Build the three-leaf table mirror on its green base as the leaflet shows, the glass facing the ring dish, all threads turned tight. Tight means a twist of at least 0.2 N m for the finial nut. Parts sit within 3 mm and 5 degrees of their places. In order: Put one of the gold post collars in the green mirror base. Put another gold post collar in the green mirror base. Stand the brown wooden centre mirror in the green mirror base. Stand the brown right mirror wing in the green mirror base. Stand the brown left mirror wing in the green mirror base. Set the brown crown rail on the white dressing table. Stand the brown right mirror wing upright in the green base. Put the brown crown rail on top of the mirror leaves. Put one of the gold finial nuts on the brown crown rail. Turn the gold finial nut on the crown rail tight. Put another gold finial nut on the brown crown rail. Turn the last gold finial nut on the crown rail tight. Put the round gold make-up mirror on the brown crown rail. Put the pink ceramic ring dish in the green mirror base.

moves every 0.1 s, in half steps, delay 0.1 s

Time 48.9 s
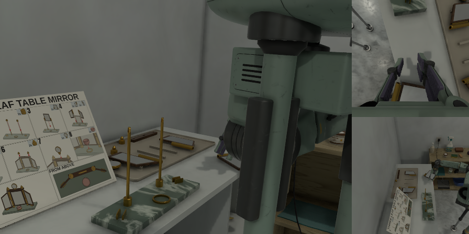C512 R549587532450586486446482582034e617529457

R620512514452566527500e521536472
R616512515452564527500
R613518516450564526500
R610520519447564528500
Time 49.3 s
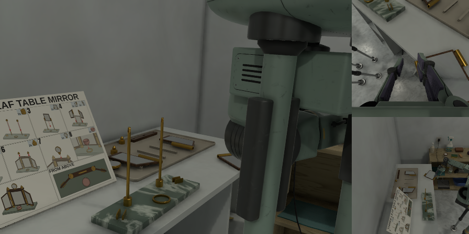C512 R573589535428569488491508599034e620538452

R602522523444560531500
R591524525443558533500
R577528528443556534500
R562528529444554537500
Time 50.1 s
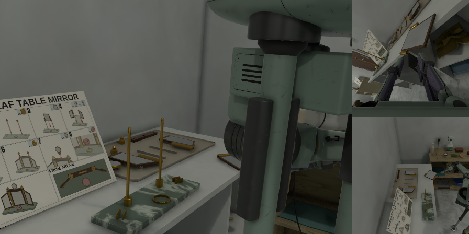C512 R603599546405524519530584546034e612563462

R466526547451536548500
R456524546456530546500e503540474
R455518537467522537500
R463512525478516526500
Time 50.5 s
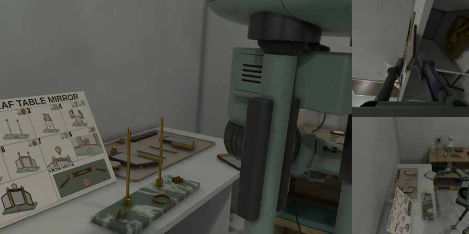C512 R596604555407501537505599509034e612571458

R476504514488508515500
hold
R497500503
hold
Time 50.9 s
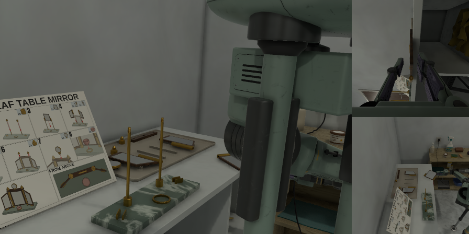C512 R592605558409496542496600502034e612573456

hold
R492500504
R484500509
R476500514
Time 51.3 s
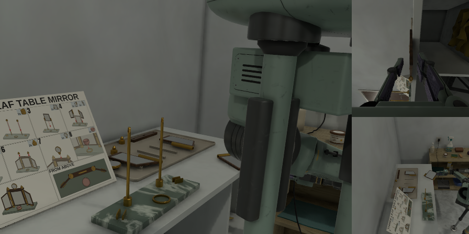C512 R591605558409496542497600502034e612573457

R470500517
R468500518
R470500517
R476500514
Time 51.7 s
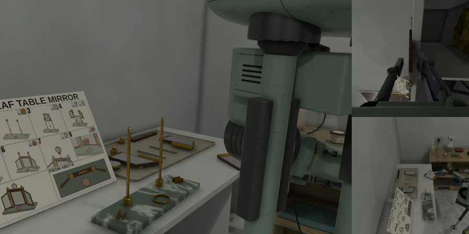C512 R585605562409496542497600502034e611574458

R481500510500502500466
hold
hold
hold
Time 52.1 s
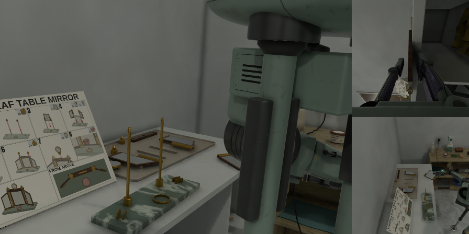C512 R582605564410496543497600502023e611574458

R500500500
hold
hold
hold
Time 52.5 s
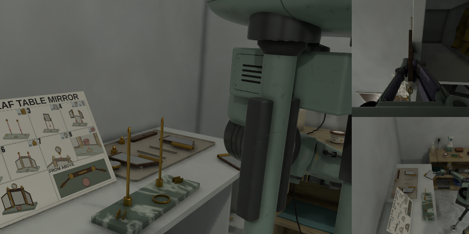C512 R582605564410496543497600502008e611574458

hold
hold
R498486499501498498500
R495470496
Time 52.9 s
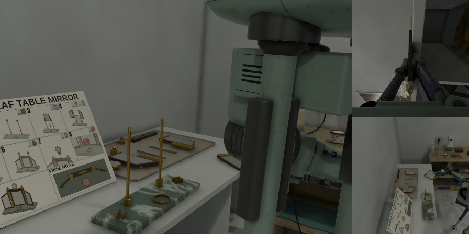C512 R582605564410496543497600502007e611574458

R484448486506490496500
R470436470512482496500
R450430452520470492500e519456490
R436432436526462488500
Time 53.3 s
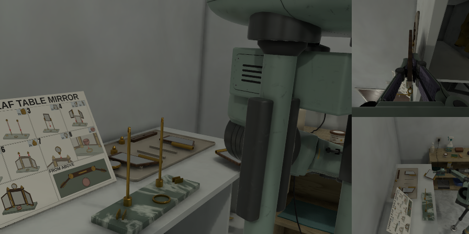C512 R578595560406498534500600508007e616567455

R425430426531454486500
R422430422535450487500
R419426419536448488500
R421424418538448490500e502448511
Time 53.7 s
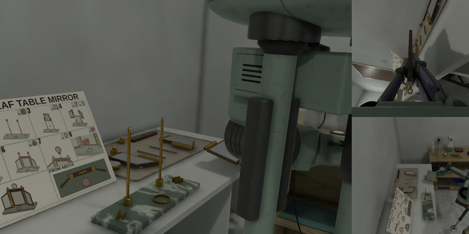C512 R562581544400504503505595531007e618557455

R423424421539448493500
R424424423538448495500
R423424425537448497500
R423420425539448499500e485450531
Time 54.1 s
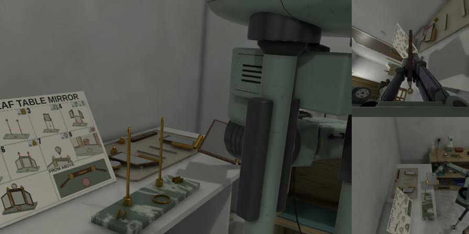C512 R546565528406515469495583556007e617547458

R424420429537448503500
R425422432537450505500
R421422431536450507500
R423424431535452509500e466460541
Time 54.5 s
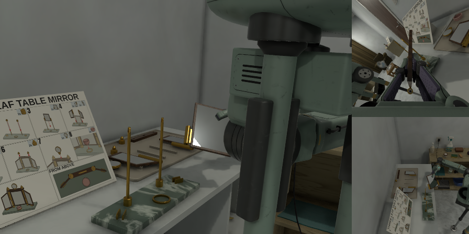C512 R530549513422527443471565570007e612538466

R420422428534452510500e461456543
R419424430534454512500e456458544
R421428431531458514500e452462544
R418428427532458516500e448460543
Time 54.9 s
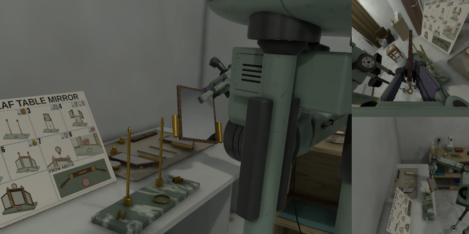C512 R514534499442539428443544570007e603529475

R419434430534462517500e444462541
R417436429536464519500e441458538
R418440434536470519500e444456531
R424448440534476519500e449458524
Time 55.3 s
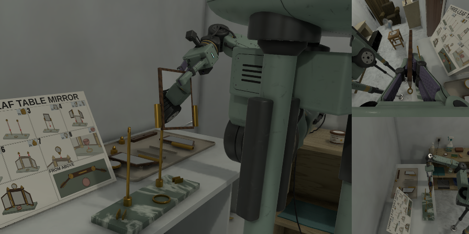C512 R497520484457552426422519559007e592520482

R440460455528482517500e458466516
R458472470519488511500
R478486485508496507500
R493494495503500503500
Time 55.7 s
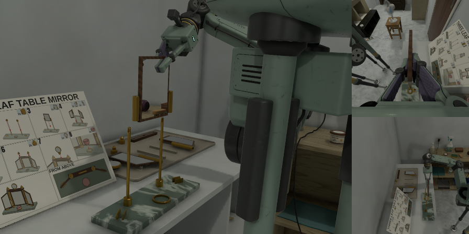C512 R485513475460562432414501551007e585514485

hold
hold
R496508505498500499500
R493514508496498499500
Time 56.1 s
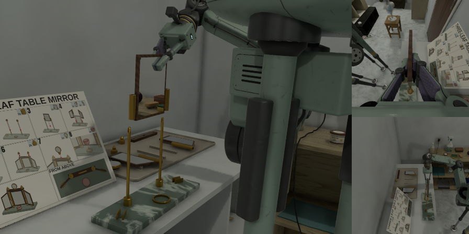C512 R485513475460562433414500551007e585514485

R490520509
R491522507498498499500
R494518504
R497510503
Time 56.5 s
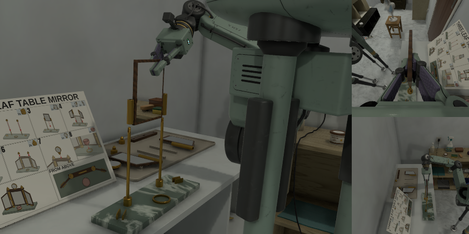C512 R483517477461561431413501550007e583517487

R497508503499500497500
R494510504498500495500
R492512505496500492500
R492512505496500494500
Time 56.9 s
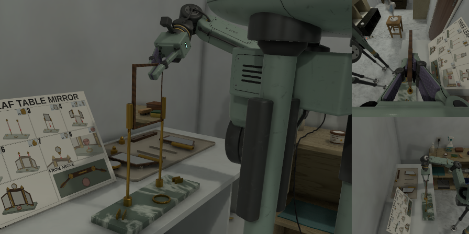C512 R482519477463561430413504550007e581517488

R494510504
R499510502
R503508499503500503500
R508508496504500506500e515502493
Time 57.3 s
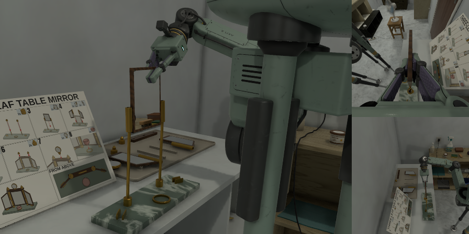C512 R481522478464561429413507550007e581518489

R510504495505500508500
R510504495504500508500
hold
hold
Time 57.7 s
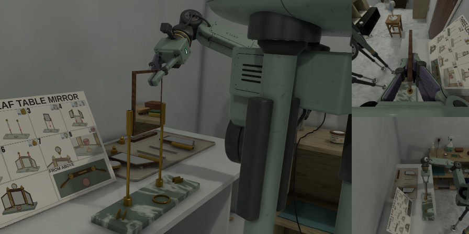C512 R483523477461561431413501550007e585519487

hold
R500512500
R501530498
R500550500
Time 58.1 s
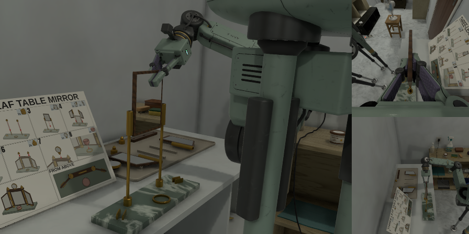C512 R483525477461561431413501550007e585521487

R502562501e513530500
R502574501e515534499
R502574501e513534498
R500576500e511536500
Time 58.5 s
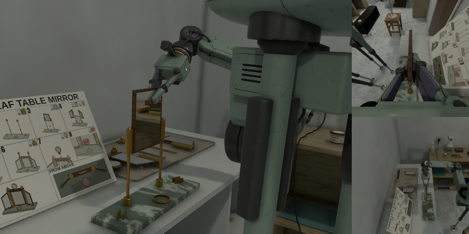C512 R483538477461561431413501550007e588528487

R500576500
R503574499
R503574499
R502564501
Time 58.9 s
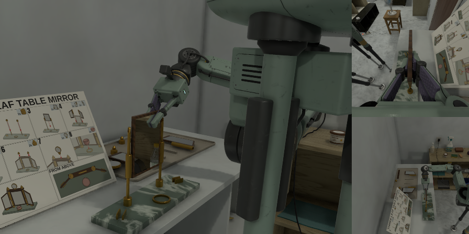C512 R483554477461561431413501550007e590537487

R500552500
R500532500e503508499
R501516498
R502506501
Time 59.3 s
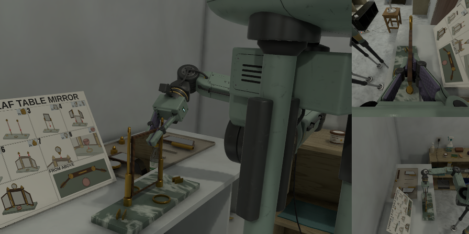C512 R483564477461561431413501550007e590540487

hold
hold
R500502500500500500516
hold
hold
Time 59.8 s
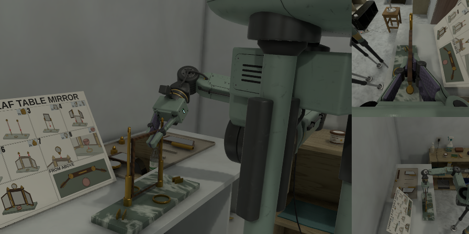C512 R483564477461561431413501550010e591540487

hold
hold
hold
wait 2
R500486500
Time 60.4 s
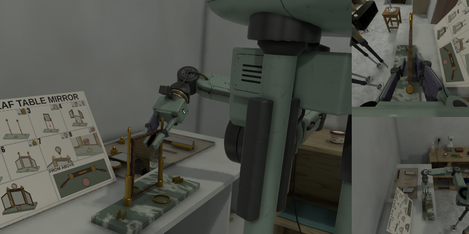C512 R483564477461561431413501550024e591540487

R500468500
R499444504503502497500
R495430507506506496540
R489420519512514491540e493430495
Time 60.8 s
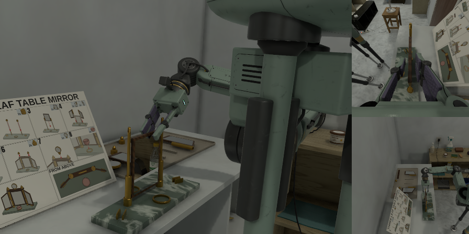C512 R483554477461563433414501552025e590534487

R483418534517524489540e491410488
R476430555524538486540e496398477
R469452572531550486540e499400468
R466482588531558490540e501434473
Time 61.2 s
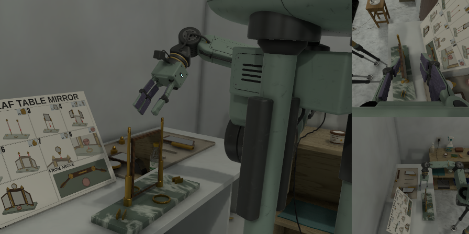C512 R478540488454577456430499571057e588514483

R465508596531560496540e504468482
R469534603529560502540e510496491
R472552605528558506534e510506495
R478570601522552510500
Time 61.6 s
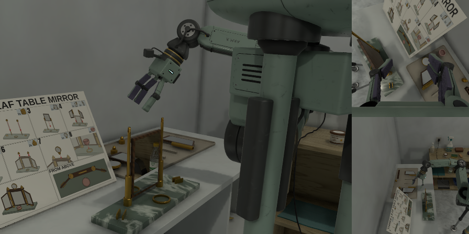C512 R471545508444582493464483592093e589511481

R482582596519550513500
R488592585516546514500e514530503
R493596572513544517500e512538507
R496596558505542521500e511536506
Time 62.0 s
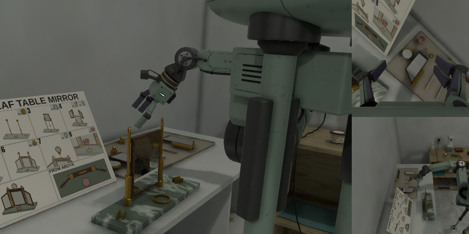C512 R468563526439576521498471596109e591516482

R500590547499540521500
R504582536490538522500
R505576532485538524500
R509568529478540524500
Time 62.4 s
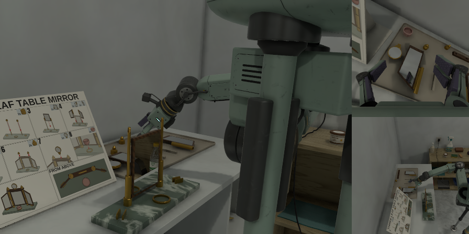C512 R469580535435568535528479594109e592522483

R509558527477540523500
R509544522479534518500
R508532518482526515500
R505516510491514507500
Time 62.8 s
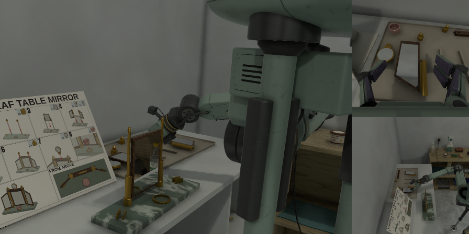C512 R470589540435565540552498586109e594535484

R503506503497506503500
hold
hold
R495508502501500498494
